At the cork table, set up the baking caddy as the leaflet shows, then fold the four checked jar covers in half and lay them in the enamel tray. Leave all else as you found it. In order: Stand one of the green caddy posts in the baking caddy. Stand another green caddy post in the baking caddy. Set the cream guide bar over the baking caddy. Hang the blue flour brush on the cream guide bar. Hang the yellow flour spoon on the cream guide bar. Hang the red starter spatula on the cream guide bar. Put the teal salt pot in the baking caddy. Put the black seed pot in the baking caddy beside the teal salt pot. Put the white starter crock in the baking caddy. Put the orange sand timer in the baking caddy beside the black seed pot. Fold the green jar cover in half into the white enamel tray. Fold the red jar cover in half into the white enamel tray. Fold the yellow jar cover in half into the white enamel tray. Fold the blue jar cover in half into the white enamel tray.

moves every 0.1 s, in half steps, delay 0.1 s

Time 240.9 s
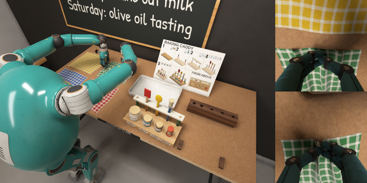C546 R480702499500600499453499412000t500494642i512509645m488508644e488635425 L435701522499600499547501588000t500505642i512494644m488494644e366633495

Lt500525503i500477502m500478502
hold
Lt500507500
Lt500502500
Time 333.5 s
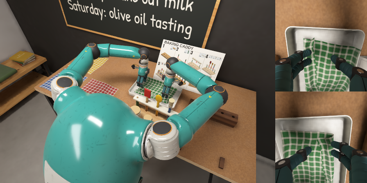C546 R550690434501600501454501411045t500469645i512531646m488530646e585629368 L510691458500600500546500589045t500532645i512470647m488470647e435627454

R513524510497498502500 L511524517498498501500
R509518508 L507518512
R505512504 L505510509
L502504503500500500500
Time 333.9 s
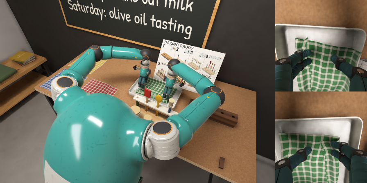C546 R553695436499600499455498411045t500469645i512531646m488531646e583632369 L513696462499600499545501589045t500532645i512469647m488470647e439630453

hold
R501500502 L500500500
hold
hold
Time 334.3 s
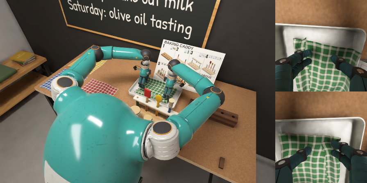C546 R553695436499600499455499411045t500469645i512531646m488531646e583632369 L513696462499600499545501589045t500532645i512469647m488470647e439630453

hold
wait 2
R500498500e500490503
hold
hold
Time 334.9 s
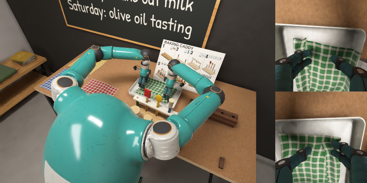C546 R553695436499600499455499411045t500469645i512531646m488531646e583631369 L513696462499600499545501589045t500532645i512469647m488470647e439630453

hold
hold
R502502509 L500504500
R505502516 L499508498
R508502527 L499514498
